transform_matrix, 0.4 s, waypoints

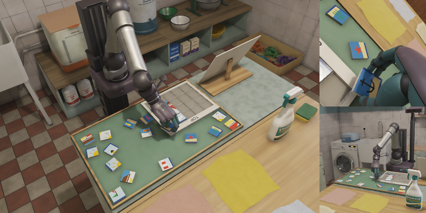R 585 -15 73, 3 1 -100, 97 26 3, 45, tips 15 16 124, 24 76 126, 6 76 125, -10 43 56, -22 42 51. Base. Camera 1216 -446 950, -60 37 -70, 57 82 -5
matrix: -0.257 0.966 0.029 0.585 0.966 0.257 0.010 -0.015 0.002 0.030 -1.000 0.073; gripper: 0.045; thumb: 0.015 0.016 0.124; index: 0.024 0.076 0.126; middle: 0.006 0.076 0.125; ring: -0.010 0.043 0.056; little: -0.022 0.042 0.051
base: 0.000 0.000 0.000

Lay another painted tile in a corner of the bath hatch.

matrix: 0.270 0.962 0.033 0.527 0.963 -0.270 -0.014 -0.003 -0.004 0.036 -0.999 0.072; gripper: 0.030; thumb: 0.016 0.034 0.121; index: 0.023 0.067 0.124; middle: 0.006 0.068 0.123; ring: -0.011 0.043 0.056; little: -0.021 0.041 0.051
